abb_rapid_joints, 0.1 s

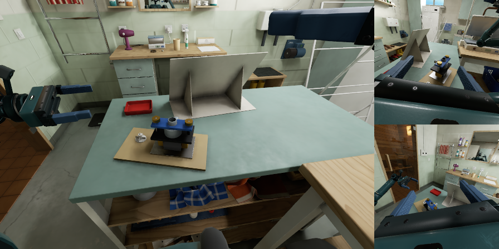R joints 69 31 -7 138 -107 84 13, 360 -92 438, 63 78 -7, 75 -58 32, 110. L joints 9 46 27 103 -61 77 -58, 445 336 223, 50 -86 -7, -86 -49 -14, 110. Torso joints 357. Base. Camera 114 12 437, 77 11 -62, 14 -99 0
T_ROB_R: MoveAbsJ [68.6,30.7,-7.4,138.0,-107.5,84.3,13.0], vmax, fine, tool0;
T_ROB_R: g_MoveTo 110.0;
T_ROB_L: MoveAbsJ [9.2,45.8,26.7,103.1,-60.6,77.1,-58.1], vmax, fine, tool0;
T_ROB_L: g_MoveTo 110.0;
Set_torso [356.8];
Set_base [0.0,0.0,0.0];

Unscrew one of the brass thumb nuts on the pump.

T_ROB_R: MoveAbsJ [68.5,30.7,-7.3,137.9,-107.4,84.3,13.0], vmax, fine, tool0;
T_ROB_L: MoveAbsJ [9.2,45.8,26.7,103.2,-60.7,77.0,-58.1], vmax, fine, tool0;
Set_base [-2.9,15.3,-4.4];
